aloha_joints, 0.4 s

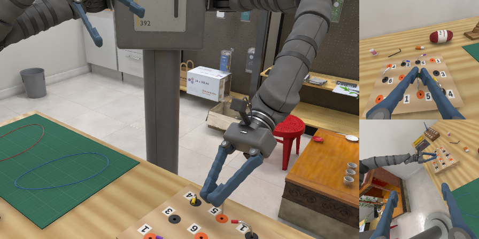R joints 58 49 -28 140 -122 94 21, 417 -84 372, 39 70 -60, 60 -69 -41, 124. L joints 99 31 -134 77 -132 -7 44, 757 126 121, 61 -57 -54, -77 -59 -25, 5. Camera 1211 54 516, -89 2 -45, 1 100 2
[1.720, 0.540, -2.337, 1.340, -2.298, -0.124, 0.762, 0.04, 1.009, 0.861, -0.486, 2.447, -2.137, 1.639, 0.374, 1.00]

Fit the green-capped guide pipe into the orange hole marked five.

[1.688, 0.543, -2.315, 1.327, -2.301, -0.120, 0.740, 0.00, 1.008, 0.861, -0.485, 2.447, -2.137, 1.638, 0.374, 1.00]
